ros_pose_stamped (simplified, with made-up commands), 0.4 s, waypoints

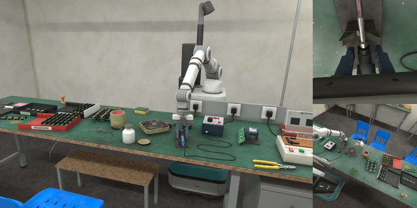R -65 -708 33, 4 -21 -98, 98 21 -1, 36. Base. Camera 103 -1832 569, -26 92 -30, 96 27 0
pose: {position: {x: -0.0653, y: -0.7082, z: 0.0325}, orientation: {x: 0.625, y: 0.773, z: -0.071, w: 0.082}}
gripper: {position: 0.0363}
base: {forward: 0.0000, left: 0.0000, turn_left: 0.000}

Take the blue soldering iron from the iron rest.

pose: {position: {x: -0.0646, y: -0.7085, z: 0.0325}, orientation: {x: 0.629, y: 0.770, z: -0.068, w: 0.084}}
gripper: {position: 0.0003}
